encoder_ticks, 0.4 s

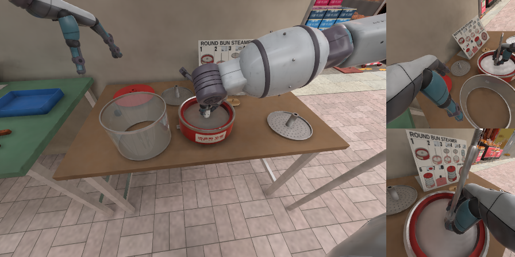R joints -36 125 62 130 53 -95 153, 681 -268 101, 33 12 -94, 35 -94 0, 27, tips 20 33 153, 34 81 155, 10 80 154. L joints 113 33 -46 92 82 -89 11, 802 72 315, -13 -12 -98, -71 70 1, 119, tips 21 14 152, 30 -130 154, 6 -130 154. Torso joints 282. Base. Camera 251 -30 491, 64 -26 -73, -37 -93 0
1641,3468,2755,3529,2655,971,3791,27,20,33,153,34,81,155,10,80,154,3328,2425,1525,3099,2981,1037,2172,119,21,14,152,30,-130,154,6,-130,154,282,0,0,2048

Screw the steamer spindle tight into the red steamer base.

1685,3333,2711,3554,2565,1247,3432,35,20,29,153,34,85,155,9,85,154,3332,2424,1526,3099,2982,1034,2174,119,21,13,152,30,-130,154,6,-130,154,279,0,0,2048
